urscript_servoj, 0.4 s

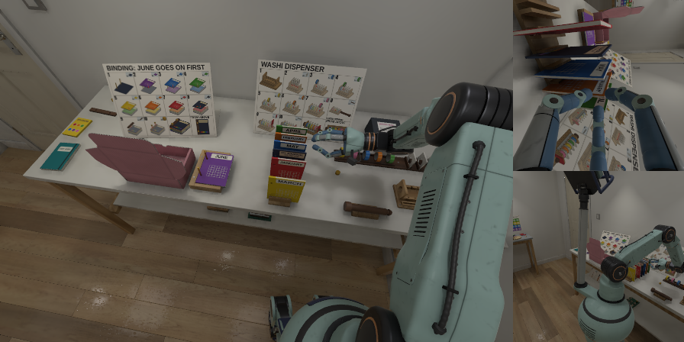R joints 25 53 88 -105 -85 65, 548 -6 158, 25 93 -26, 58 7 81, 24, tips 0 -19 147, 17 10 147, -18 10 147. Torso joints 287. Base. Head 0 56. Camera 43 209 726, 56 0 -83, -1 -100 0
servoj([0.4347, 0.9233, 1.5278, -1.8255, -1.4891, 1.1401])
rq_move(213)
set_thumb([0.000, -0.019, 0.147])
set_index([0.017, 0.010, 0.147])
set_middle([-0.018, 0.010, 0.147])
set_torso([0.287])
set_base([0.000, 0.000, 0.0000])
set_head([-0.0070, 0.9801])

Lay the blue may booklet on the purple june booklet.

servoj([0.4309, 1.0012, 1.5103, -1.9316, -1.4403, 1.0208])
rq_move(212)
set_index([0.017, 0.009, 0.147])
set_base([0.000, 0.000, 0.0004])
set_head([-0.0058, 0.9790])
